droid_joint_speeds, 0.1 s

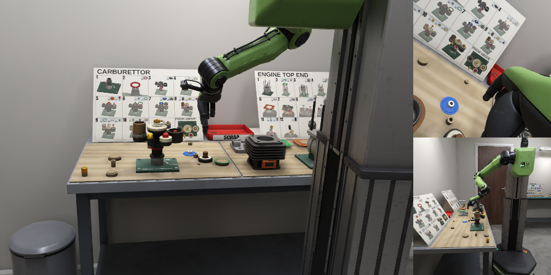R joints -45 54 123 -91 120, 202 -459 121, -2 -10 -99, 8 -99 10, 49, tips 15 4 123, 15 93 126, 6 44 75, -10 40 66. Torso joints 813. Base. Camera 220 719 414, -2 -96 -27, -100 1 4

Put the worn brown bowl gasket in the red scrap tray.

[-0.30, 0.51, 0.31, 0.21, -0.22, 0.58, 0.000, 0.000, 0.000, 0.000, -0.017, -0.023, 0.000, 0.000, 0.000, 0.000, 0.000, 0.000, 0.000, 0.000, 0.000, 0.00]
